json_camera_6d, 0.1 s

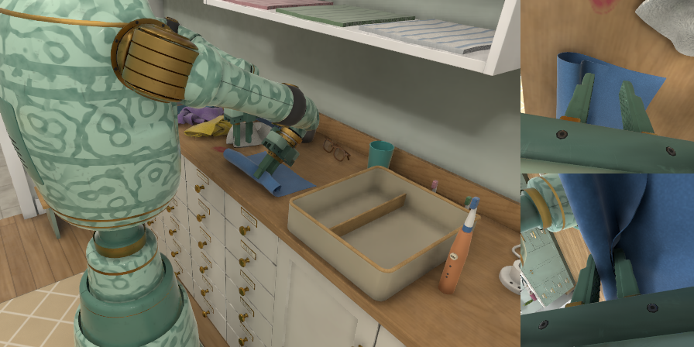R 2 7 1149, -60 80 -1, 56 42 72, 17. L -54 -104 1267, -3 87 49, 81 -26 52, 31. Base. Camera 600, 3 -87 -49
{"right": {"position": [0.002, 0.007, 1.149], "rotation": [-0.578, -0.422, 0.698, 0.556, 0.422, 0.716], "gripper": 0.017}, "left": {"position": [-0.054, -0.104, 1.267], "rotation": [-0.582, -0.412, 0.702, 0.813, -0.264, 0.519], "gripper": 0.031}, "base": [0.000, 0.000, 0.000]}

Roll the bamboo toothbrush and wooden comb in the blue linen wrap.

{"right": {"position": [0.002, 0.005, 1.148], "rotation": [-0.579, -0.422, 0.698, 0.556, 0.421, 0.716], "gripper": 0.032}, "left": {"position": [-0.054, -0.104, 1.267], "rotation": [-0.581, -0.413, 0.701, 0.813, -0.264, 0.519], "gripper": 0.031}, "base": [0.000, 0.000, 0.000]}
